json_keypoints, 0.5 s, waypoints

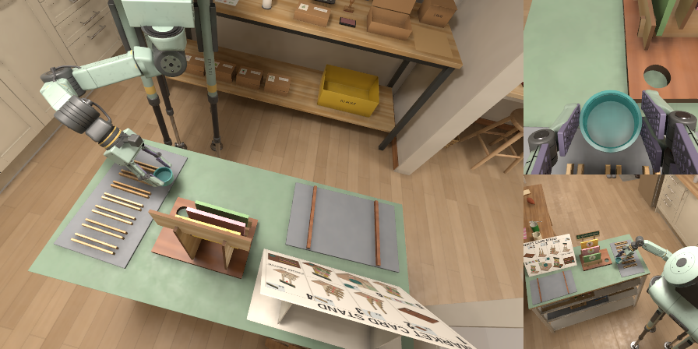R 657 -37 100, 27 61 -75, 91 -41 0, 55. Base. Camera 1077 134 762, -49 17 -85, 16 98 10
{"arm": {"points": [624.0, -109.6, 189.7, 622.5, -21.0, 100.4, 691.1, -52.3, 100.1]}, "base": [0.0, 0.0, 0.000]}

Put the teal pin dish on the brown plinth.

{"arm": {"points": [711.2, -68.1, 170.6, 712.7, 19.5, 81.5, 776.1, -9.2, 81.5]}, "base": [-0.1, 0.1, 0.000]}
